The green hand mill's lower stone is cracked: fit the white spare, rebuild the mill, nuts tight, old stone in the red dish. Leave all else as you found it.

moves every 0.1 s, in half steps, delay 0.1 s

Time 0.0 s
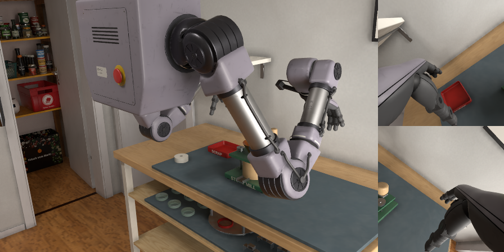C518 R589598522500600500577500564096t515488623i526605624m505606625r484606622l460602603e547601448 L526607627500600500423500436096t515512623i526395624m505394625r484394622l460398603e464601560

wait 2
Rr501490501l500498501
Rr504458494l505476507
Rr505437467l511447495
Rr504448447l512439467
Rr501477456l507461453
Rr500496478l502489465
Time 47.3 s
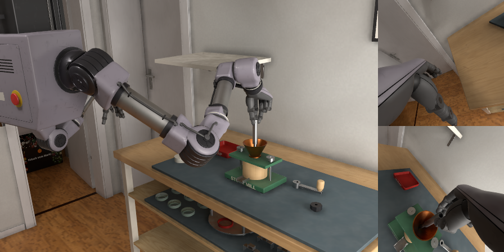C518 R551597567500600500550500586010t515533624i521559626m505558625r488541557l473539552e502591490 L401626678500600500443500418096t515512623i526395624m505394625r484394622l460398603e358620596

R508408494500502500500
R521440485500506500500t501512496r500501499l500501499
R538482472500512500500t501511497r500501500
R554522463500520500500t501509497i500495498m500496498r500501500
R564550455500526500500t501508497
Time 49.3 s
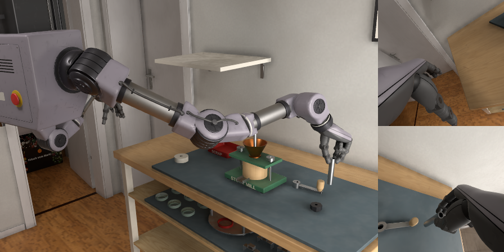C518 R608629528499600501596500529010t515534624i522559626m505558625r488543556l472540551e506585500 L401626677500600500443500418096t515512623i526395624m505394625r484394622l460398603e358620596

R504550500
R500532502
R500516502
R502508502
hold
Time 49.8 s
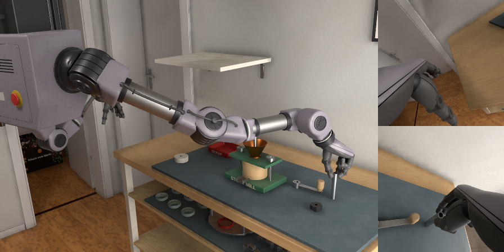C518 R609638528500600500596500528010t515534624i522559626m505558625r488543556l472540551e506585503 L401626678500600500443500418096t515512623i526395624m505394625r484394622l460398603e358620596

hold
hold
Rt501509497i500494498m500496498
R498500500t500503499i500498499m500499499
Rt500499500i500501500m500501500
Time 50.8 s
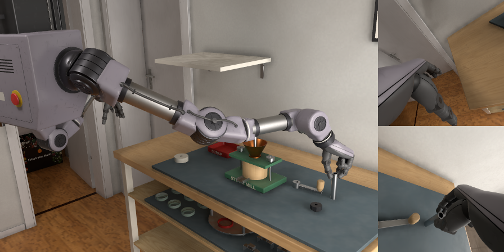C518 R609639528500600500596500528015t515531624i522562626m505561625r488543556l472540551e506585504 L401626678500600500443500418096t515512623i526395624m505394625r484394622l460398603e358620596

R500486500t500490500i501510500m500511500r500499505l500498505
R500472500t500489500i501511500m500512500r500499505l501498506
R496446504t500488500i501511500m500511500r500499505l500499505
R487428509t500488500i501511500m500511500r500499505l500500504
R473434519500492500500t500488500i501511500m500511500r500499504l500500502
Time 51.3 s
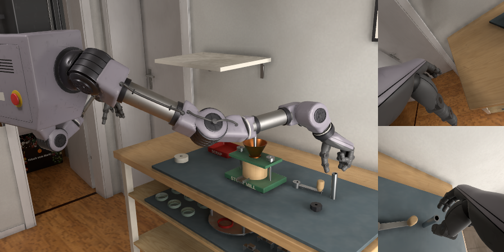C518 R608628529500600500596500528048t515515624i523578626m505577625r489541563l473538558e506586499 L401626678500600500443500418096t515512623i526395624m505394625r484394622l460398603e358620596

R461454526500482500500t500489500i501511500m500511500r500499503
R442468539502474502500t500489500i501511500m500511500
R427470550502470502500t500489500i501511500m500511500
R417470558500468502500t500488500i501511500m500511500
R411468561500466500500t501489499i501509500m500511500
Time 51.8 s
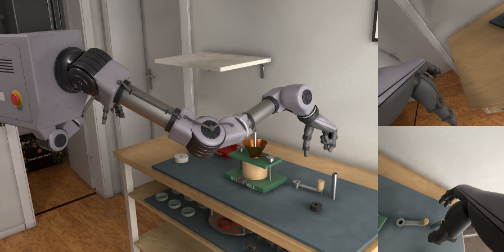C518 R594619538501600500589499546079t515499624i525594626m505593625r489540566l473538559e503588488 L401626678500600500443500418096t515512623i526395624m505394625r484394622l460398603e358620596

R411468563502466502500t501490499i501510499m500511500
R413470559502466502500m500508500l500500501
R413468561502466502500
R411468561500466502500
R411468563500466502500
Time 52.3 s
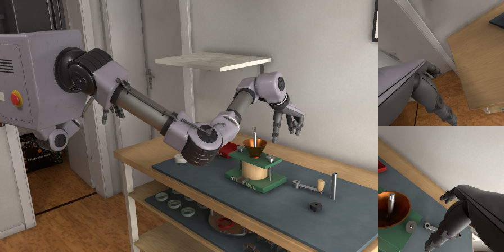C518 R569610555501600500570500572096t515488623i526604625m505606625r489540566l473538560e500590480 L401626677500600500443500418096t515512623i526395624m505394625r484394622l460398603e358620596

R415468562502466502500
R429474550502472502500
R446480539500478500500
R464488528500486500500
R481492517502492502500
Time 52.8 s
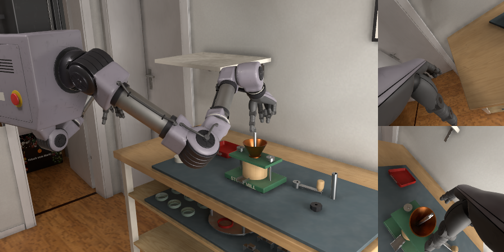C518 R552604566501600500552500585096t515488623i526604625m505606625r489540566l473538560e499594486 L401626678500600500443500418096t515512623i526395624m505394625r484394622l460398603e358620596

R492496508
R496498502500498500500
hold
hold
R500500500
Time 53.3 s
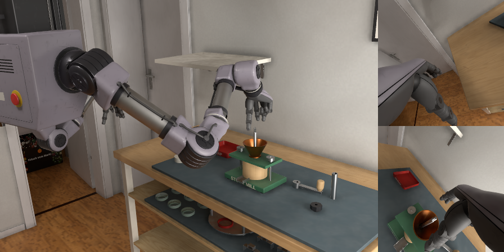C518 R551604567501600500550499586096t515488623i526604625m505606625r489540566l473538560e499595487 L401626678500600500443500418096t515512623i526395624m505394625r484394622l460398603e358620596

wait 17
R500514500
R500530500
R498556502
R500572502
R500572500
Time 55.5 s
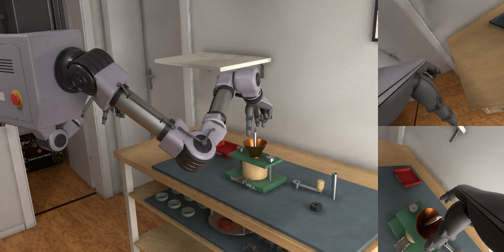C518 R551614568500600500550500586096t515488623i526604625m505606625r489540566l473538560e495599486 L401626678500600500443500418096t515512623i526395624m505394625r484394622l460398603e358620596

R500558500
R500538500500500500500
R500522500
R502510500
hold
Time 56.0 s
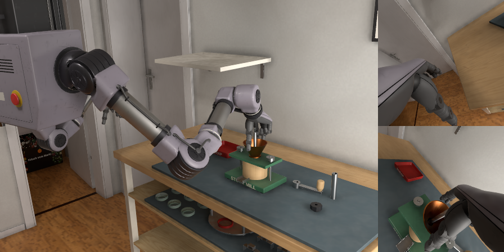C518 R551623567500600500550500586096t515488623i526604625m505606625r489540566l473538560e491603486 L401626678500600500443500418096t515512623i526395624m505394625r484394622l460398603e358620596

R500502500
hold
hold
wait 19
Rt500503501i500499500
Rt500509501i500496500m500496500
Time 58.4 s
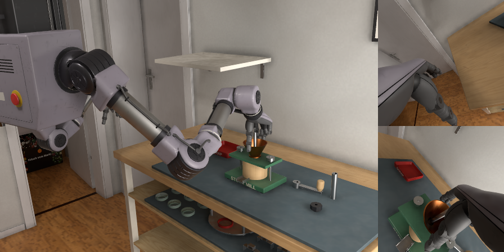C518 R551624567500600500550500586096t515488623i526604625m505606625r489540566l473538560e491603486 L401626678500600500443500418096t515512623i526395624m505394625r484394622l460398603e358620596

Rt500510501i499494500m500493500
Ri499494499m500490500
Rt499506500i501505498m500489500
Rt499502500i501508499m500495500
Rm500495500
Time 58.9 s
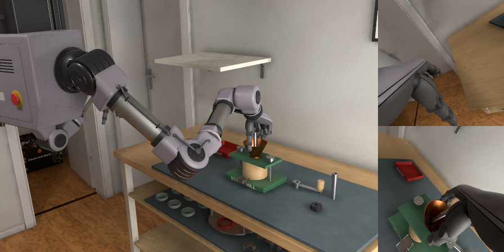C518 R551624567500600500550500586083t515499624i525599625m505594625r489540566l473538560e491603486 L401626678500600500443500418096t515512623i526395624m505394625r484394622l460398603e358620596

Rt500507501i499492501m500499500r500500499l500500499
Rt501513501i499487501m500497500r500500497l500500497
Rt501517501i499487501m500495500
Ri500494501m500494500r500500497
Rt500516500i500493501m500492500r500500497l500500498
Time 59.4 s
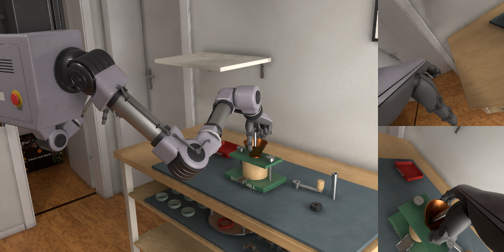C518 R551624567500600500550500586077t515502625i525595626m505592625r489540563l473538557e491603486 L401626677500600500443500418096t515512623i526395624m505394625r484394622l460398603e358620596

R500498502l500500498
R500488502r500500497l500500498
R500474500r500501497l500500498
R502448500
R502422500r500501497l500501498
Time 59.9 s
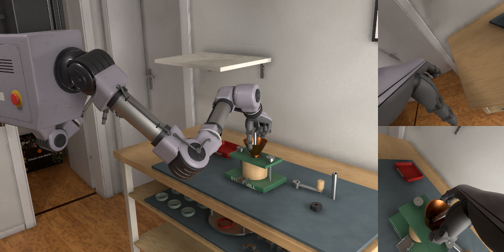C518 R550620567500600500550500586076t514503624i525595626m505592626r488541559l473538554e493601486 L401626678500600500443500418096t515512623i526395624m505394625r484394622l460398603e358620596

R502400500
R502390500
R500390500t501514500i500492500r500501499l500501498
R500388500
R508402496500502502500
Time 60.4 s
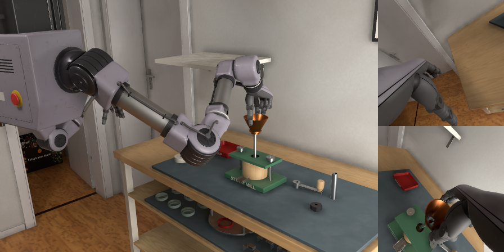C518 R551597567500600500550499586076t514503624i525595626m505592626r488542556l473539552e501592488 L401626678500600500443500418096t515512623i526395624m505394625r484394622l460398603e358620596

R519426489500504502500t501512500i500494501m500495499r500501500l500501499
R537466476500512500500t501509501i500496501m500497500
R558508461500520500500t501506501i500497501m500498500
R571540452498526500500t501504501m500499500r500500501l500500501
R577552448500528500500t501507501i500495501m500496500r500499502l500499502
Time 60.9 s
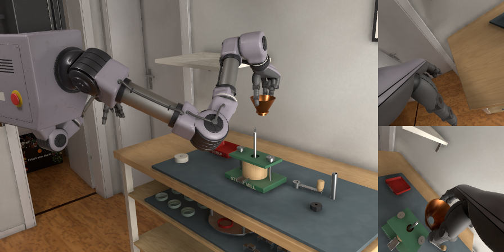C518 R558583563500600500557500582076t515503624i525596625m505593625r488543556l472540551e506584490 L401626678500600500443500418096t515512623i526395624m505394625r484394622l460398603e358620596

R577558446500530498500t501512500i500493501m500493499r500499501
R575560442500528498500t501515500i500492501m500492499l500499500
R573560438500528498500i500492501r500501499l500500499
R570560434500526500500t500514500i500492501l500501499
R564560429500528498500t500513500i500492501r500501499
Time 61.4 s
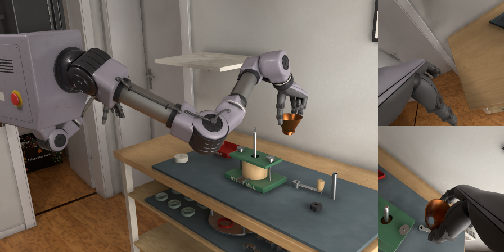C518 R579599547499600500577500564075t515503625i525595625m505592625r488543557l472539552e505582479 L401626678500600500443500418096t515512623i526395624m505394625r484394622l460398603e358620596

R556560425498532498500
R550560421498534498500t501512500i500493501m500494500
R548560416500532500500t501511500i500494501m500495500
R544560416500530500500t501509501i500494501m500496500
R543558414500530498500t500508501i500495501m500497500
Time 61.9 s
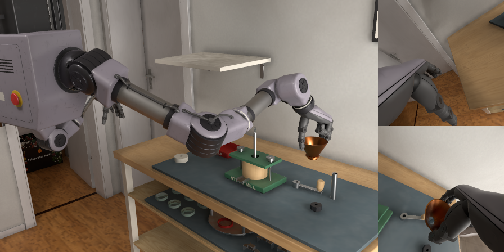C518 R592613530499600500590501543075t515503624i525595625m505592625r488543556l472540551e504581473 L401626678500600500443500418096t515512623i526395624m505394625r484394622l460398603e358620596

R540556416500528498500t500507501i500495501
R540558416498528500500t500510501i500494501m500495500
R540558418498528500500t501514500i500492501m500493499
R538558420500528498500t501515500i500492501
R534554428500526498500i500492501
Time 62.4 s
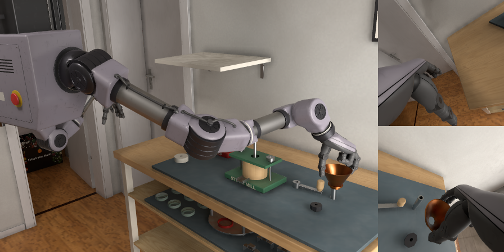C518 R603628508499600500598501519076t514503625i525595626m505592625r488543556l472540551e503582473 L401626678500600500443500418096t515512623i526395624m505394625r484394622l460398603e358620596

R525548445498522500500i500492501
R518548467498514500500
R511554483
R504548492
R502532500
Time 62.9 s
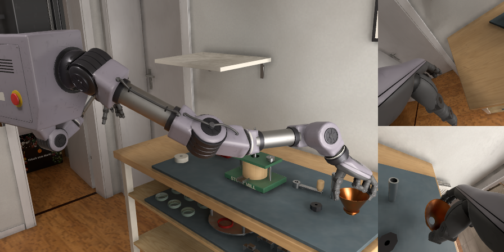C518 R609643494499600501600501503075t514503624i525595625m505592625r488543556l472540551e504586484 L401626678500600500443500418096t515512623i526395624m505394625r484394622l460398603e358620596

R502516502
Rt501513500i500492501
R500502500
hold
hold
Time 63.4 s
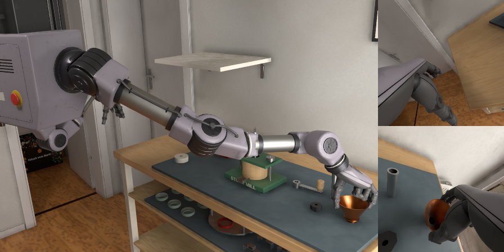C518 R609646494500600500600500503075t514503624i525595626m505592625r488543556l472540551e504586486 L401626678500600500443500418096t515512623i526395624m505394625r484394622l460398603e358620596

Rt501508501i500495501m500496500
Rt500502500i500499500m500499500
Rt500499500i500501500m500501500
hold
Ri500501500m500501500
R500498500t500499500i500501500m500501500
Rt500497500i500503500m500504500
R500496500t500491500i501506500m500507500r500499503l500499503
R500490500t501489499i501507499m500510500r500498506l501498505
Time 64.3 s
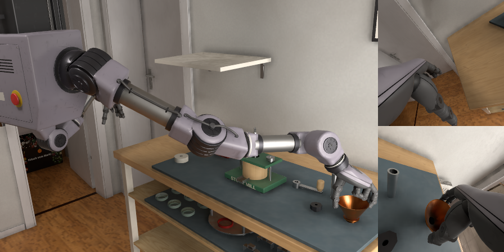C518 R609646494500600500600500503087t514497624i525601625m505597625r488543557l472540552e504586486 L401626678500600500443500418096t515512623i526395624m505394625r484394622l460398603e358620596

R500482500t501492499r500497507l501498506
R500476500r500498506
R500476498t500499500r500499504l500499503
R500484500i500502499
hold
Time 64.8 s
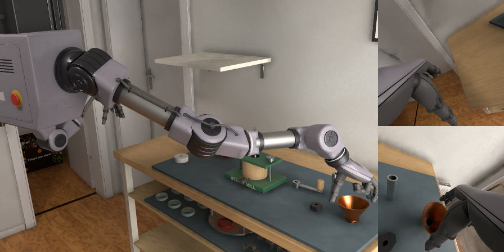C518 R609641494500600500600500503096t515489623i526602626m505604625r489540565l473537559e504585482 L401626677500600500443500418096t515512623i526395624m505394625r484394622l460398603e358620596

Rr500500501l500500501
hold
R500498500t500501500i500502499m500498500
R493492510t500504501i500499499m500494500
R483484521t500507501i500496499m500491500
R468468540500498500500t500510500i500494498m500490500
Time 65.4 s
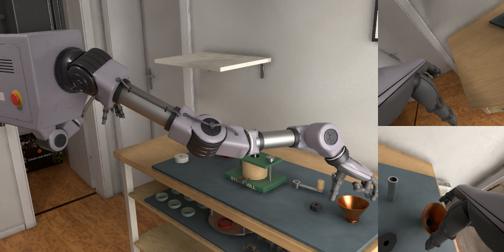C518 R608640496500600500600500503092t515492624i525597627m505600625r489540566l473537559e503586479 L401626678500600500443500418096t515512623i526395624m505394625r484394622l460398603e358620596

R455456558500496500500t500511500i500495498m500489500
R444446571500494500500t500511500i500495499m500489500
R440446575502494500500t500511500i499493500m500489500
R440448579502494502500t500511500i499490500m500489500
R438454583500492502500t500511500i499489500m500490500
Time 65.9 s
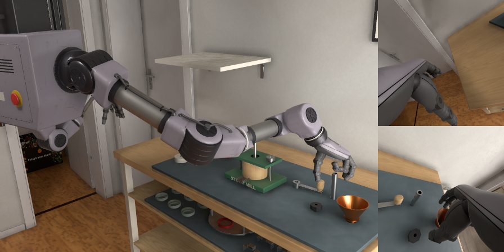C518 R595628512501600500600499507062t515508624i524587625m505584625r489540566l473537560e500583466 L401626678500600500443500418096t515512623i526395624m505394625r484394622l460398603e358620596

R435462585500492502500t500509500i499489500m500495500
R431472589502492502500t500503500i500495500m500496500
R431482589502494502500t500502500i500496500
R431492590500494500500t500502500i500499500m500497500
R433504589500494500500t499500500m500499500
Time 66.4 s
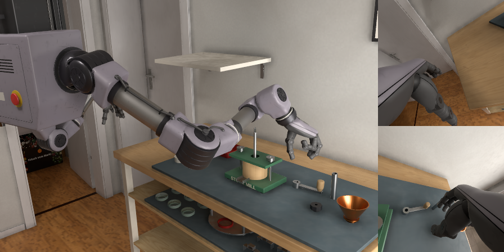C518 R578620534500600500599500513043t515517624i523576625m505575625r489540566l473537560e497593474 L401626677500600500443500418096t515512623i526395624m505394625r484394622l460398603e358620596

R435512587500494502500t500501500i500499500
R444518573500494502500m500501500
R457516558
R472512537500498500500
R483510521
